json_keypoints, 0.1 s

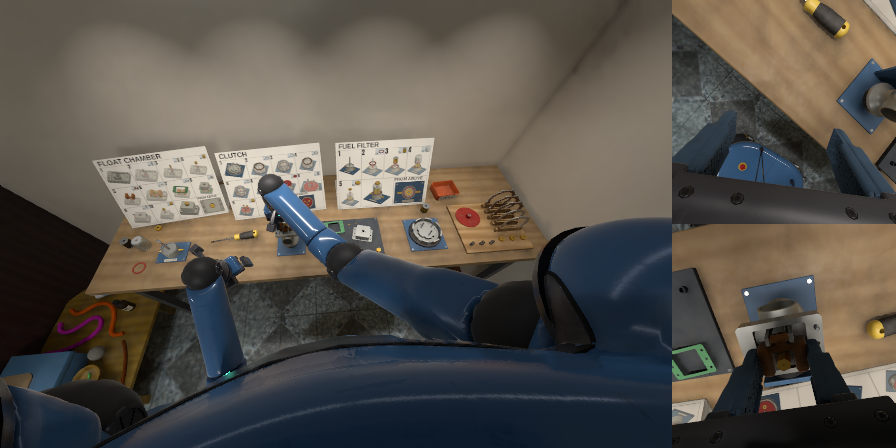R 584 79 145, 3 0 -100, 13 99 0, 46. L 418 250 174, 37 4 -93, 40 -91 13, 94. Base. Camera 98 -14 864, 53 -11 -84, -21 -98 0
{"right": {"points": [580.4, 79.2, 264.9, 580.3, 46.0, 145.0, 588.7, 111.4, 145.0]}, "left": {"points": [373.4, 245.5, 285.4, 440.9, 198.3, 181.2, 394.9, 301.6, 166.9]}, "base": [0.0, 0.0, 0.000]}

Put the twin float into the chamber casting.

{"right": {"points": [580.4, 79.3, 265.0, 579.5, 39.2, 145.1, 589.7, 118.5, 145.1]}, "left": {"points": [373.4, 245.4, 285.4, 440.9, 198.2, 181.2, 394.9, 301.5, 166.9]}, "base": [0.2, 0.1, 0.000]}
